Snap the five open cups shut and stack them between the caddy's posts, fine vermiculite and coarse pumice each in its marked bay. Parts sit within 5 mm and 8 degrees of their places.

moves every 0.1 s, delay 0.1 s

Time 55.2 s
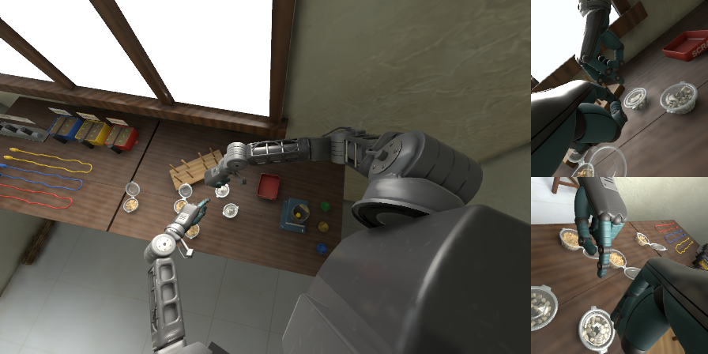C568 R453695319500600500403500477000t521544580i517547624m506544574r490540566e564630329 L435699290507597523472524407000t533422595i529390621m506460564r490462559e455635178

hold
hold
hold
hold
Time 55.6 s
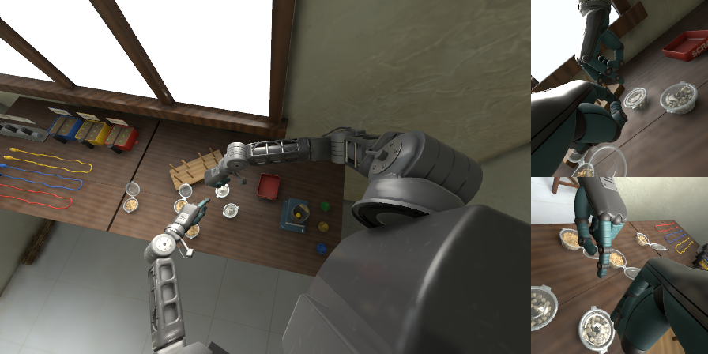C568 R453695319500600500403500477000t521544580i517547624m506544574r490540566e564630329 L435699290507597523472524407000t533422595i529390621m506460564r490462559e455635178

hold
hold
Re499495507
R499500499e496486518
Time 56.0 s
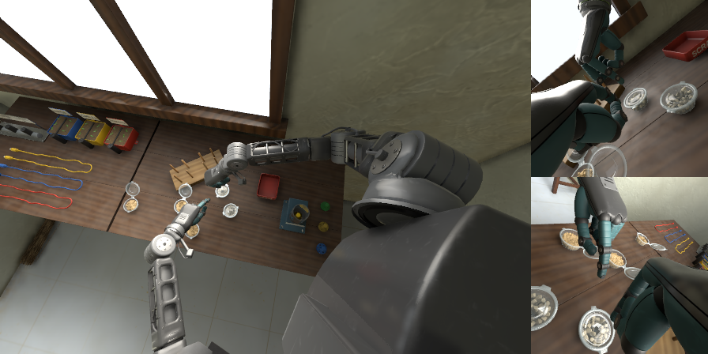C568 R453695319500600500403500477000t521544580i517547624m506544574r490540566e564630329 L435699290507597523472524407000t533422595i529390621m506460564r490462559e455635178

Re494479525
Re492477525
Re491477523
R500500499e490477521
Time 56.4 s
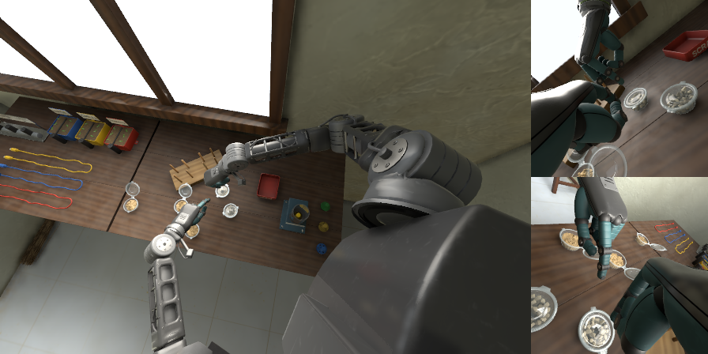C568 R452695319500600500403500477000t521544580i517547624m506544574r490540566e561623338 L435699290507597523472524407000t533422595i529390621m506460564r490462559e455635178

R500500499e489478519
Re489478517
Re488479515
R500500499e488480513
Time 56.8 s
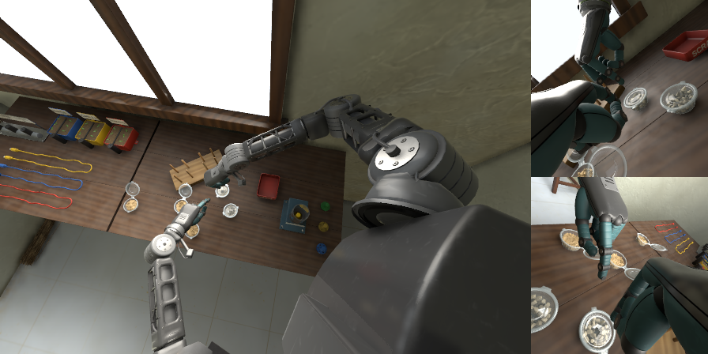C568 R453695319500600500403500477000t521544580i517547624m506544574r490540566e557613346 L435699290507597523472524407000t533422595i529390621m506460564r490462559e455635178

Re487480512
Re487480511
Re487481510
Re486481509
